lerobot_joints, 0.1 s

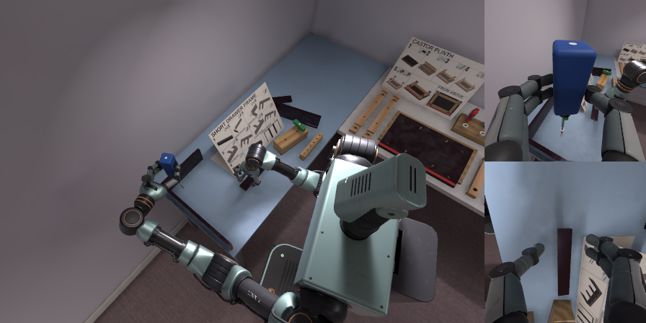R joints -3 6 117 9 -102 17, 432 -244 127, 19 6 -98, 96 -24 17, 64, tips 0 -41 146, 12 39 147, -12 40 147. L joints 49 -9 62 68 -87 22, 649 -69 420, 5 -97 -23, -100 -6 1, 35, tips 0 29 146, 12 -23 144, -12 -23 144. Torso joints 880. Base. Camera 205 235 1253, 22 -44 -87, -93 -37 -4
{"right_j1.pos": -3.2, "right_j2.pos": 5.7, "right_j3.pos": 116.8, "right_j4.pos": 9.3, "right_j5.pos": -102.1, "right_j6.pos": 17.1, "right_grip.pos": 50, "right_thumb_x.pos": 0.0, "right_thumb_y.pos": -41.1, "right_thumb_z.pos": 145.6, "right_index_x.pos": 11.5, "right_index_y.pos": 39.4, "right_index_z.pos": 146.7, "right_middle_x.pos": -11.5, "right_middle_y.pos": 39.7, "right_middle_z.pos": 146.8, "left_j1.pos": 48.8, "left_j2.pos": -9.2, "left_j3.pos": 61.5, "left_j4.pos": 68.4, "left_j5.pos": -87.5, "left_j6.pos": 22.4, "left_grip.pos": 28, "left_thumb_x.pos": 0.0, "left_thumb_y.pos": 29.3, "left_thumb_z.pos": 146.2, "left_index_x.pos": 11.5, "left_index_y.pos": -22.9, "left_index_z.pos": 143.9, "left_middle_x.pos": -11.5, "left_middle_y.pos": -22.7, "left_middle_z.pos": 143.9, "t1.pos": 880.0, "forward.pos": 0.0, "left.pos": 0.0, "turn_left.pos": 0.0}

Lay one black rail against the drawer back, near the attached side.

{"right_j1.pos": -1.0, "right_j2.pos": 9.8, "right_j3.pos": 110.0, "right_j4.pos": 7.6, "right_j5.pos": -103.8, "right_j6.pos": 17.8, "right_grip.pos": 51, "right_thumb_x.pos": 0.0, "right_thumb_y.pos": -41.5, "right_thumb_z.pos": 145.2, "right_index_x.pos": 11.5, "right_index_y.pos": 39.8, "right_index_z.pos": 146.8, "right_middle_x.pos": -11.5, "right_middle_y.pos": 40.1, "right_middle_z.pos": 146.8, "left_j1.pos": 48.7, "left_j2.pos": -9.2, "left_j3.pos": 61.7, "left_j4.pos": 68.5, "left_j5.pos": -87.5, "left_j6.pos": 22.5, "left_grip.pos": 16, "left_thumb_x.pos": 0.0, "left_thumb_y.pos": -12.0, "left_thumb_z.pos": 127.1, "left_index_x.pos": 11.5, "left_index_y.pos": 8.8, "left_index_z.pos": 128.1, "left_middle_x.pos": -11.5, "left_middle_y.pos": 9.9, "left_middle_z.pos": 128.0, "t1.pos": 880.1, "forward.pos": -0.2, "left.pos": 0.1, "turn_left.pos": 0.0}
